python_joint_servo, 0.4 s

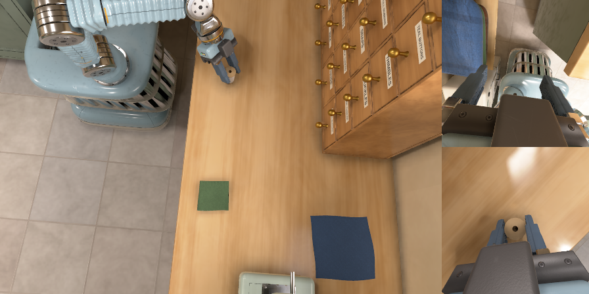R joints -24 0 -8 101 129 -66 -116, 507 -300 44, 46 -35 -82, -61 -80 0, 34. L joints -23 7 -1 79 -19 101 19, 425 203 92, 0 0 -100, 0 -100 0, 94. Torso joints 255. Camera 460 -769 870, 4 29 -96, 99 8 7
right.servo_j([-0.417, 0.004, -0.144, 1.756, 2.260, -1.160, -2.032])
right.gripper.move(0.034)
left.servo_j([-0.395, 0.121, -0.018, 1.375, -0.329, 1.769, 0.332])
left.gripper.move(0.094)
torso.move(0.255)

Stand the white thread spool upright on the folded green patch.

right.servo_j([-0.342, -0.003, -0.206, 1.608, 2.296, -1.216, -2.150])
right.gripper.move(0.030)
